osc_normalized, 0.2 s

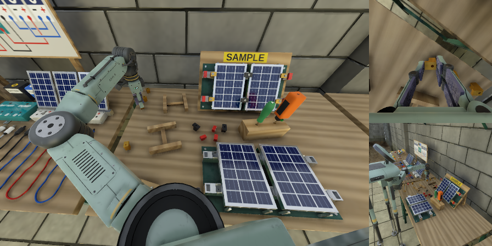R 812 121 895, 0 1 -100, 95 32 0, 26. Base. Head -11 49. Camera 233 -15 1340, 65 -13 -75, -20 -98 0

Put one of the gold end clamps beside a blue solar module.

[0.000, 0.000, 0.000, 0.000, 0.000, 0.000, 0.74, 0.000, 0.000, 0.000, 0.000, 0.000]
